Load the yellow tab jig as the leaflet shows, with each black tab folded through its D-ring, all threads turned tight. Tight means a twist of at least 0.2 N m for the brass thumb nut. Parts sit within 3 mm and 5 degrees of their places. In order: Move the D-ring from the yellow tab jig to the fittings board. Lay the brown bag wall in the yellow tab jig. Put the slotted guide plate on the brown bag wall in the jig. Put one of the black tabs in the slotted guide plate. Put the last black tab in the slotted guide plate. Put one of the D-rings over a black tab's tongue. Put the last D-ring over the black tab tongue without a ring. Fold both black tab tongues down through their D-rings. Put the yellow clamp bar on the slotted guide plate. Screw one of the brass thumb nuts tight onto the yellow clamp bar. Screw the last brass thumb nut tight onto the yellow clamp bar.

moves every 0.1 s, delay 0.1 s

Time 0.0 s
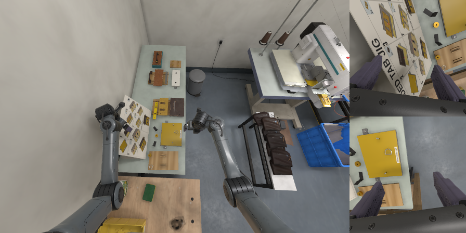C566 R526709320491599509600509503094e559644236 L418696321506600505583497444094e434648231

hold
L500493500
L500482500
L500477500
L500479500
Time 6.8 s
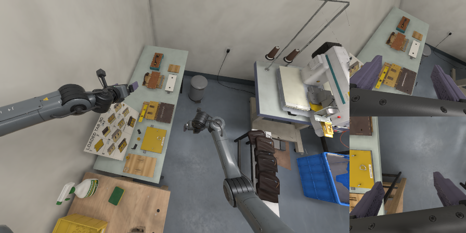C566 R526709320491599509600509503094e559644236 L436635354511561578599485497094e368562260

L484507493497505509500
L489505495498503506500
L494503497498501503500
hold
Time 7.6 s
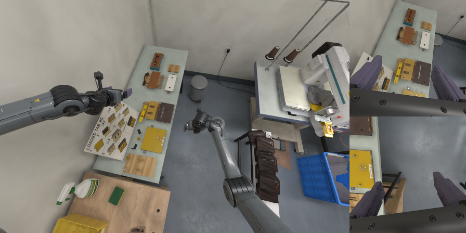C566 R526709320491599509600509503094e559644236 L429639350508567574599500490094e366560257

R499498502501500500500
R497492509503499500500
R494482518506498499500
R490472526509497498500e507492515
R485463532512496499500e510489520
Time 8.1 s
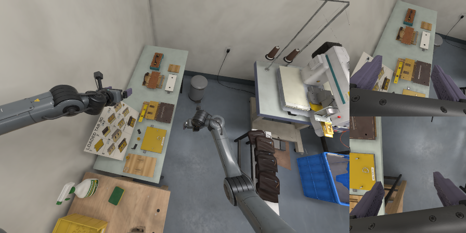C566 R525705324491599514600508505094e560644238 L429639350508567574599500490094e366560257

R481455535515495499500e512487523
R476449535517493498500e514485525
R471445532518492499500e515481527
R469444526518491499500e516478528
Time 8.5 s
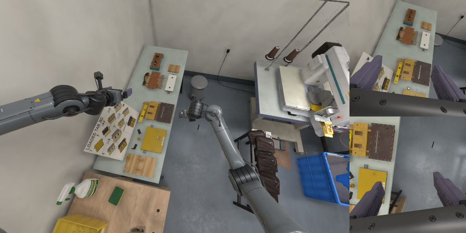C566 R517686339492594534599503514094e565638248 L429639350508567574599500490094e366560257

R468447518517489499500e517475529
R468451509515488499500e519472528
R472455505514489500500e522468527
R479460502513491503500e527464525
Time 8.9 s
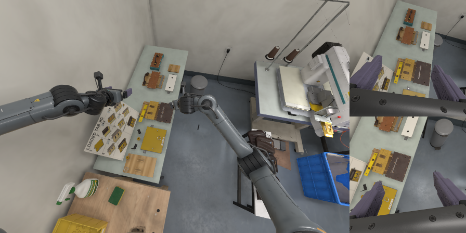C566 R503662347486582556595496530094e572627261 L429639350508567574599500490094e366560257

R486467498511493504500e530463521
R492475493508493504500e530462517
R497484488504493504500e529462513
R503492486501494503500e526463510
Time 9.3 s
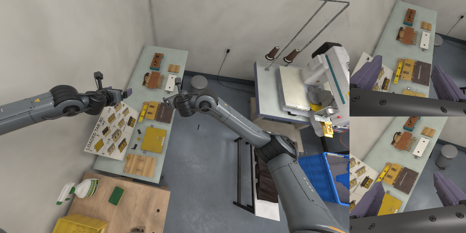C566 R495647346476570567591494540094e585610270 L429639350508567574599500490094e366560257

R507497485500496502500e524467506
R509501485499497502500e521471503
R510503485497497502500e518475501
R510503488497498501500e514481500
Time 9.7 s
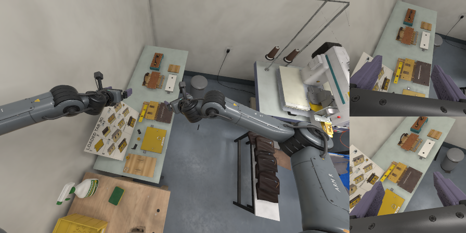C566 R498645339468569566589497546094e595596273 L429639350508567574599500490094e366560257

R509503491498499501500e511485499
R506502494498500501500e506489500
R503501498
hold
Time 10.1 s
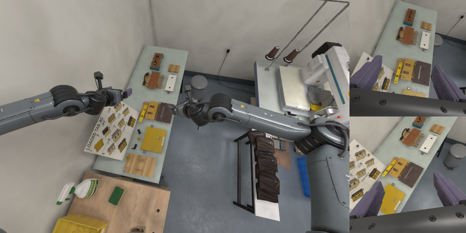C566 R502646335466570562588500548094e600588273 L429639350508567574599500490094e366560257

hold
hold
R500501500 L500501500
R500503499e500504500 L500504500e500502500
R500507499e500507500 L500507500e500506500
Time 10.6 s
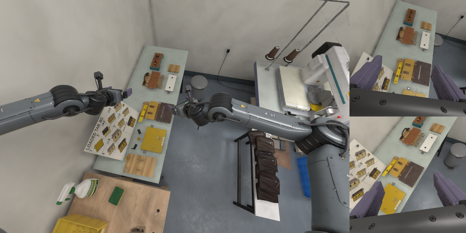C566 R502647335466571562588500548094e600588273 L429639350508567574599500490094e366560257

R500511500e500511500 L500510500e500510500
R500514501e500514500 L500514500e500514500
R500517500e500518500 L500518500e500517500
R500520500e500520500 L500520500e500520500
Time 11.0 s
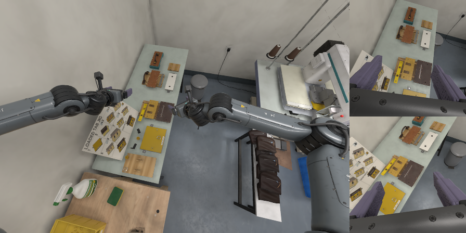C566 R502647335466571562588500548094e600588273 L429639350508567574599500490094e367559257

R500523500e500522500 L500523500e500522500
R500526500e500523499 L500526500e500524501
R500523499e500521499 L500523500e500521500
R500519500e500519500 L500519500e500518500
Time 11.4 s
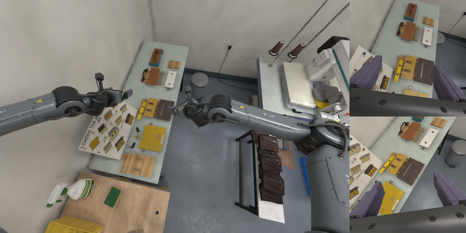C566 R502649335466571562588500548094e600588273 L429641350508567574599500490094e367560257

R500518501e500519500 L500518500e500519500
R500519500e500519500 L500519500e500519500
R500519500e500519500 L500518500e500518500
R500520500e500519500 L500519500e500519500
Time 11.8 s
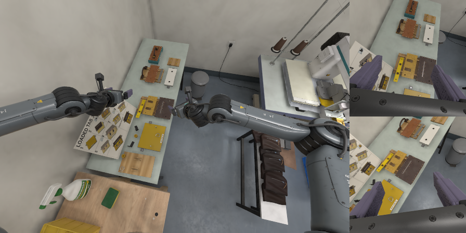C566 R502648335466571562588500548094e600588273 L429641350508567574599500490094e367559257

R500519500e500519500 L500519500e500519500
R500518500e500519500 L500518500e500519500
R500518500e500519500 L500518500e500519500
R500518500e500519500 L500518500e500519500
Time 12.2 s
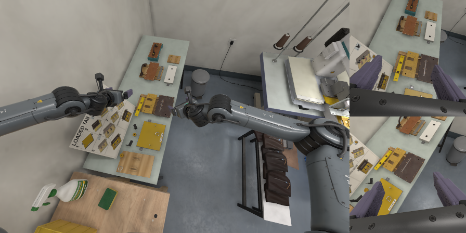C566 R502648335466571562588500548094e600588273 L429640350508567574599500490094e367559257

R500518500e500518500 L500519500e500519500
R500519500e500518500 L500519500e500518500
R500519500e500518500 L500519500e500518500
R500517500e500518500 L500517500e500518500
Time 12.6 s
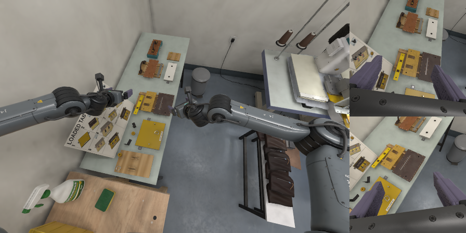C566 R502649335466571562588500548094e600588273 L429641350508567574599500490094e367560257

R500517500e500518500 L500517500e500518500
R500519500e500518500 L500518500e500519500
R500519500e500518500 L500519499e500518500
R500518500e500518500 L500519500e500518500
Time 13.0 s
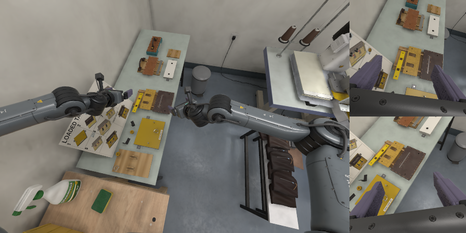C566 R502649335466571562588500548094e600589273 L429641350508567574599500490094e367560257

R500517500e500518500 L500517500e500518500
R500518500e500519500 L500518500e500518500
R500518500e500519500 L500519500e500519500
R500518500e500518500 L500518500e500519500
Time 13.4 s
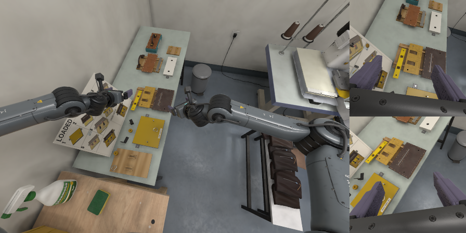C566 R502648335466571562588500548094e600588273 L429641350508567574599500490094e367559257

R500517500e500517500 L500517500e500517500
R500517500e500517500 L500517500e500517500
R500518500e500518500 L500517500e500518500
R500519500e500518500 L500518500e500518500
